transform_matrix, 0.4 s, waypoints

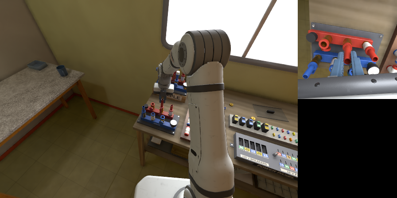R 590 117 128, -1 0 -100, -6 -100 0, 14. Base. Camera 2 156 744, 69 5 -72, 8 -100 0
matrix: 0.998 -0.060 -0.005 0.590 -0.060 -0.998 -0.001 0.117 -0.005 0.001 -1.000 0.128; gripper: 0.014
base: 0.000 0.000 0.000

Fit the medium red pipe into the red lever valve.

matrix: 0.998 -0.059 -0.003 0.590 -0.059 -0.998 0.002 0.117 -0.004 -0.001 -1.000 0.110; gripper: 0.000
base: 0.000 0.000 -0.001
